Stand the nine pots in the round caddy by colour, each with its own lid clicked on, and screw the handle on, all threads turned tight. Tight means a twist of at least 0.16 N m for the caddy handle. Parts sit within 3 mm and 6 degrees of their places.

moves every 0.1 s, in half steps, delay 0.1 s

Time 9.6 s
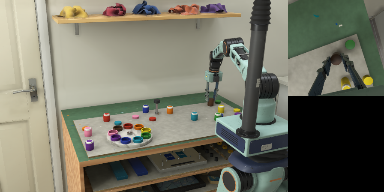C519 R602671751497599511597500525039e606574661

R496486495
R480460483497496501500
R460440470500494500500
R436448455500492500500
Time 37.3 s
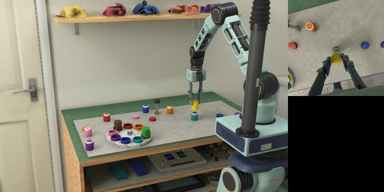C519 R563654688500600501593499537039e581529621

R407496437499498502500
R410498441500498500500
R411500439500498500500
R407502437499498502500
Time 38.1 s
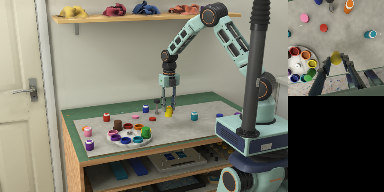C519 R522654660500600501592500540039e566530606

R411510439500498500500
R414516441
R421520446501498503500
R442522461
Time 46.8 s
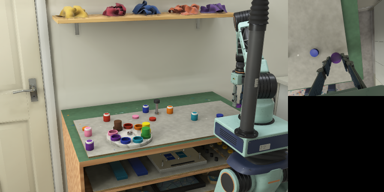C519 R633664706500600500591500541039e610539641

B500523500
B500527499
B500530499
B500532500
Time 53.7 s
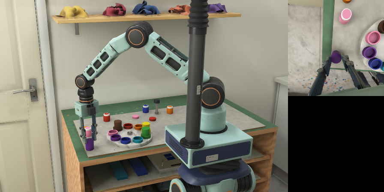C519 R426670602500600500577500564039e487545572

R502536501
hold
hold
hold
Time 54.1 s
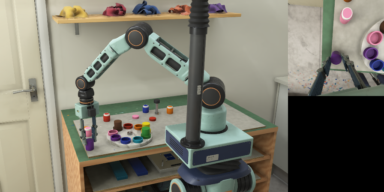C519 R425671602500600500577500564040e486546573

R503500502
R510476506
R529448518
R550434529
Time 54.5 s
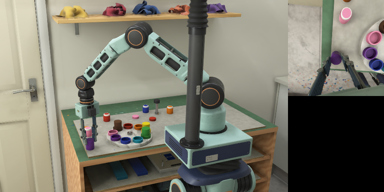C519 R426670603500600500577500564039e488545573

R571446542
R584466550
R590484552
R585498549
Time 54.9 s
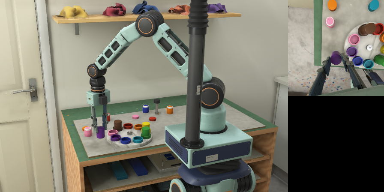C519 R441659611500600500577500564039e499534575

R564510538
R537516523
R515512510
hold
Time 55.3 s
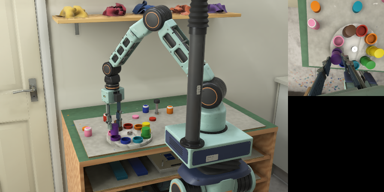C519 R455660620500600500577500564039e505530580

hold
hold
R500508500502500501500
R502514501503500502500
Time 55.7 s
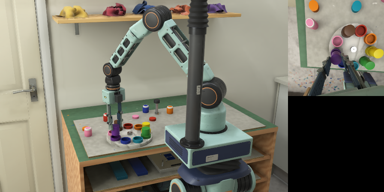C519 R455661620500600500577500564039e505531580

R502516501
R500516500
R500520500
R500522500
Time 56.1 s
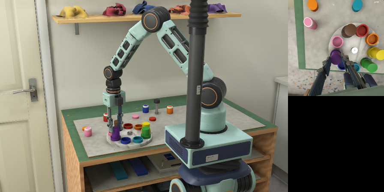C519 R455665620499600501577500564039e504532580

R500514500
hold
R500500500
hold
R500500500500500500510
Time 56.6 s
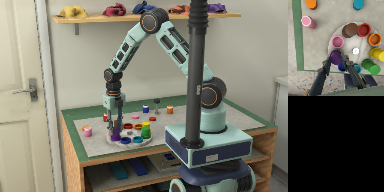C519 R455667620500600502577499564039e502533581

R500500500500500500508
hold
hold
R500498500
R500478500
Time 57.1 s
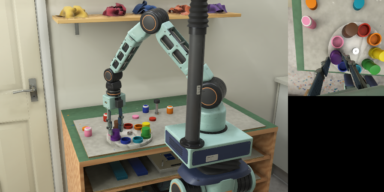C519 R455667620500600501577499564047e502533581

R502456501
R510442514
R520444529502502501506
R535462553502504504500
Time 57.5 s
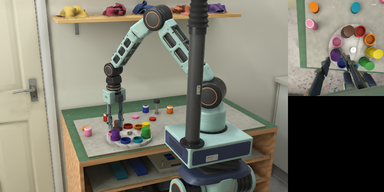C519 R456659621500600502577499564047e507529579

R550486571502506504500
R557502585503506502500e516500531
R560510589503506502500e512506534
R559514587505506503500
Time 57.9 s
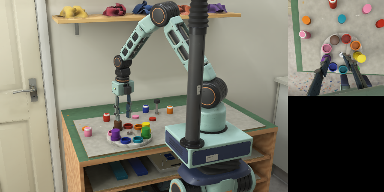C519 R468654638497600504580500560053e513527586

R561516590505506503500
R561518588505506503500
R560520589507506504500
R561522588507506504500
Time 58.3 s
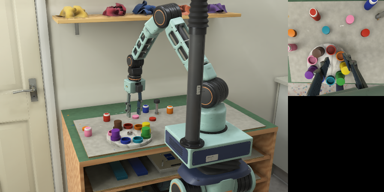C519 R480658655495600507582500557053e516529594

R561524588505506503500
R559528587506506501500
R557530585506506501500
R554532579505506503500
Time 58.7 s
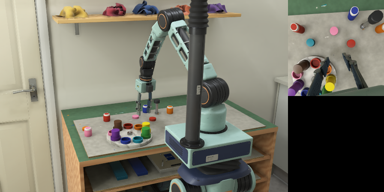C519 R493663675493599511585500553053e521535606

R550536571505506503500
R535534550
R520526529504502500500
R509514513
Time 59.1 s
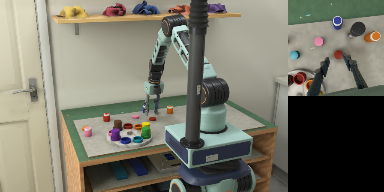C519 R504671690492599514587500550053e526543617

R502504504
hold
hold
R500516500
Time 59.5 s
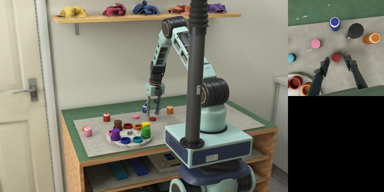C519 R505672691492598516587499549053e526544618

R502530501
R502530501
R500518500500500500472
R498508499
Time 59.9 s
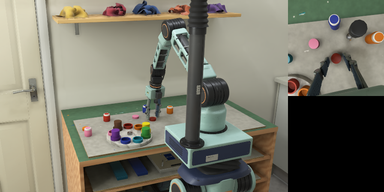C519 R505678691492598515587499549053e525547620

R500504500
R500502500
hold
hold
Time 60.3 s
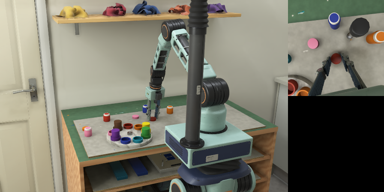C519 R505678691492598516587499549040e525547620

hold
hold
R490488501
R477474500500498500500
R453464499500496500500
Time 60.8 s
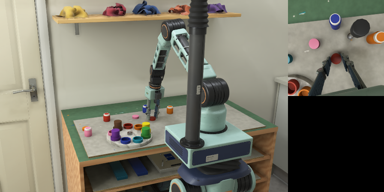C519 R503676691492598516587500550040e525547620

R433462498500496500500
R414466498500494500500
R406470495500492500500
R402474495500492500500
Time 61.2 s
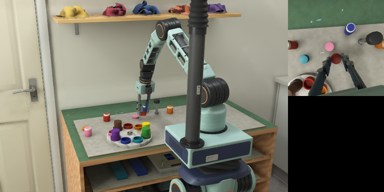C519 R488669691491598515585500553040e519546616

R402476498500492500500
R401480497499492502500
R401482497499494502500
R400484498502492501500
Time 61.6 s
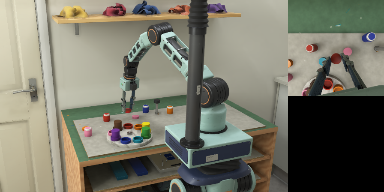C519 R466663690490599514581500558040e510550613

R400486498502492501500
R408494497502494501500
R418502496502494501500
R440508498501494503500
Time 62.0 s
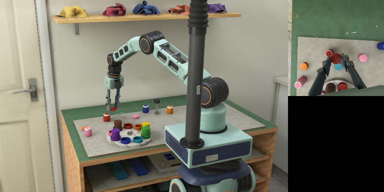C519 R445661689490599514578499562040e501560613

R464512501
R485510502
R494504501500500500500
hold
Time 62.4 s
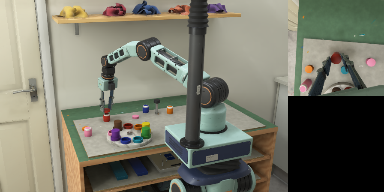C519 R438663689489598514577500564040e498567614

hold
hold
hold
R501512498
R503522499502500501500
